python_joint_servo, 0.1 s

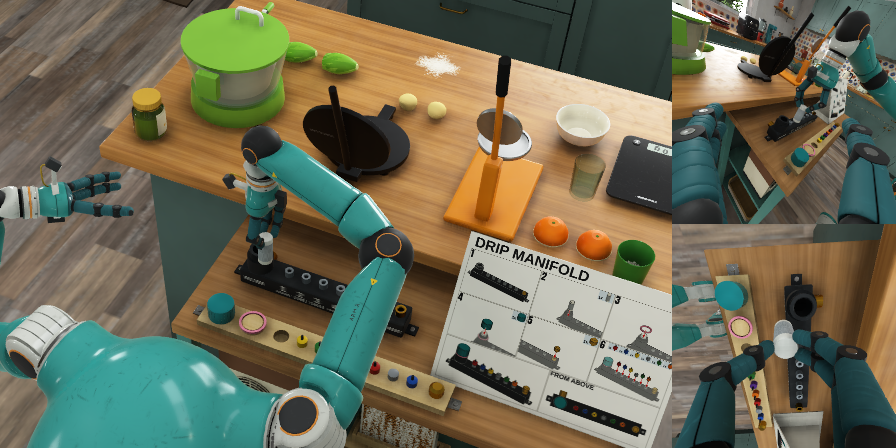R joints 135 35 -70 81 -76 101 -103, 500 43 972, 2 1 -100, 100 0 2, 20, tips 0 -19 145, 12 17 146, -12 19 147. L joints 33 49 59 133 -72 80 -81, 407 301 1054, 65 -75 -14, -68 -65 33, 126, tips 0 75 145, 12 -74 147, -12 -74 147. Torso joints 334. Base. Camera -696 -577 2365, 66 26 -71, 40 -92 3
right.servo_j([2.353, 0.616, -1.217, 1.410, -1.329, 1.769, -1.791])
right.gripper.move(0.020)
right.move_thumb(0.000, -0.019, 0.145)
right.move_index(0.012, 0.017, 0.146)
right.move_middle(-0.012, 0.019, 0.147)
left.servo_j([0.584, 0.849, 1.030, 2.325, -1.251, 1.398, -1.414])
left.gripper.move(0.126)
left.move_thumb(0.000, 0.075, 0.145)
left.move_index(0.012, -0.074, 0.147)
left.move_middle(-0.012, -0.074, 0.147)
torso.move(0.334)
base.move(0.000, 0.000, 0.000)

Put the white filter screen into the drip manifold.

right.servo_j([2.372, 0.518, -1.235, 1.218, -1.368, 1.767, -1.890])
right.gripper.move(0.005)
right.move_thumb(0.000, -0.003, 0.139)
right.move_index(0.012, 0.005, 0.142)
right.move_middle(-0.012, 0.006, 0.142)
